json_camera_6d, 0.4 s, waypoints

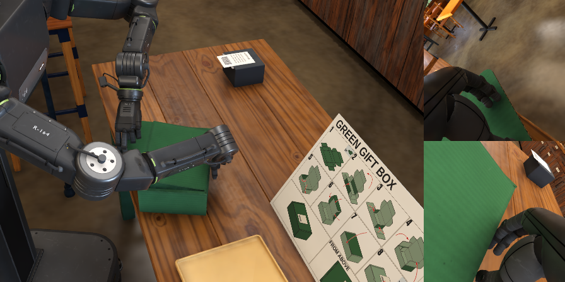R 8 77 1333, -2 76 65, 6 -64 76, 26, tips 12 20 104, 20 58 105, 5 59 105, -8 34 55, -18 33 50. L -223 6 1312, 0 77 64, 6 -64 76, 48, tips 13 -9 105, 20 -70 106, 5 -70 105, -8 -34 56, -18 -33 50. Base. Camera 1759, 3 -76 -64
{"right": {"position": [0.008, 0.077, 1.333], "rotation": [-0.998, -0.059, 0.033, 0.064, -0.643, 0.763], "gripper": 0.026, "thumb": [0.012, 0.020, 0.104], "index": [0.020, 0.058, 0.105], "middle": [0.005, 0.059, 0.105], "ring": [-0.008, 0.034, 0.055], "little": [-0.018, 0.033, 0.050]}, "left": {"position": [-0.223, 0.006, 1.312], "rotation": [-0.998, -0.044, 0.047, 0.064, -0.642, 0.764], "gripper": 0.048, "thumb": [0.013, -0.009, 0.105], "index": [0.020, -0.070, 0.106], "middle": [0.005, -0.070, 0.105], "ring": [-0.008, -0.034, 0.056], "little": [-0.018, -0.033, 0.050]}, "base": [0.000, 0.000, 0.000]}

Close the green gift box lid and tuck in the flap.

{"right": {"position": [0.005, 0.076, 1.333], "rotation": [-0.998, -0.060, 0.033, 0.064, -0.643, 0.763], "gripper": 0.027, "thumb": [0.012, 0.020, 0.105], "index": [0.020, 0.058, 0.105], "middle": [0.005, 0.059, 0.105], "ring": [-0.008, 0.034, 0.056], "little": [-0.018, 0.033, 0.050]}, "left": {"position": [-0.231, 0.036, 1.337], "rotation": [-0.983, 0.096, 0.159, 0.061, -0.642, 0.764], "gripper": 0.048, "thumb": [0.013, -0.009, 0.105], "index": [0.020, -0.070, 0.105], "middle": [0.005, -0.070, 0.105], "ring": [-0.008, -0.034, 0.056], "little": [-0.017, -0.033, 0.050]}, "base": [0.000, 0.000, -0.001]}
